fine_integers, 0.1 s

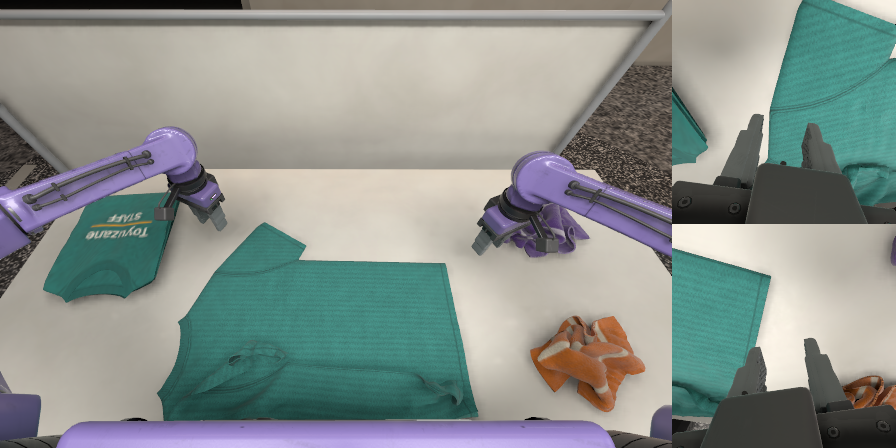R 465 -338 959, 0 0 -100, 41 -91 0, 39. L 531 290 959, 0 0 -100, -44 -90 0, 40. Base. Head 0 54. Camera 123 0 1513, 58 0 -81, 0 -100 0
46453,-33821,95858,30713,6591,-55,3911,53081,29040,95859,30599,-7085,-70,3959,0,0,0,-13,9500

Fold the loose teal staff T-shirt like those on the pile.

46835,-32725,93658,29744,10089,-45,3754,55033,27002,93633,29605,-10566,57,3809,-5,0,-1,-29,9495
